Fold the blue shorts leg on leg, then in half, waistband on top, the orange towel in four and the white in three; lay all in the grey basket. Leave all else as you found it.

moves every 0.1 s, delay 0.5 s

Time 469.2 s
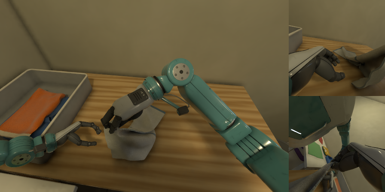C546 R477577295444582491436450442000t516539625i522551626m505549625e569584283 L449623309583556493490501400035t515478624i521428626m504428625e366551254 E506546

hold
hold
R499497500
R498494500
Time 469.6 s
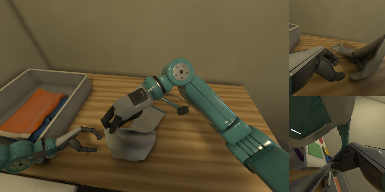C546 R477577295444582491436450442000t516539625i522551626m505549625e569584283 L450626305581557490487500401035t515478624i521428626m504428625e366552254 E506546

R497491500
R497489500
R497488499
R497488499
R496488500
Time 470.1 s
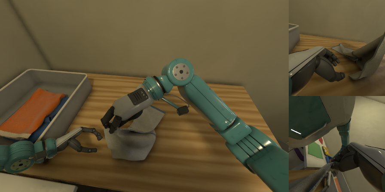C546 R477577295444582491436450442000t516539625i522551626m505549625e569584283 L450626305581557490487500401035t515478624i521428626m504428625e366552254 E506546

R496489500
R497491500
R498493500
hold
